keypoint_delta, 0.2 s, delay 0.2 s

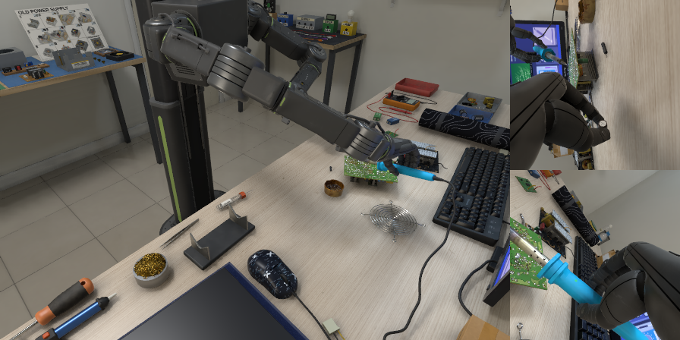R 363 437 635, 47 88 2, 69 -39 61, 16, tips 13 23 104, 17 51 106, 4 51 106, -10 51 103, -23 47 92. L 255 514 912, 68 73 10, -21 7 98, 0, tips 13 -31 105, 13 -49 106, 6 -37 57, -8 -35 51, -18 -34 46. Base. Camera 553, 0 57 82, 100 1 0

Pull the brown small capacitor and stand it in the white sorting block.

R500500500510494509489505491t500515496i500491497m500497499r500499500l500500500 L560463537440542481446539484t500495499i501506498m500500500r500501501l500500500
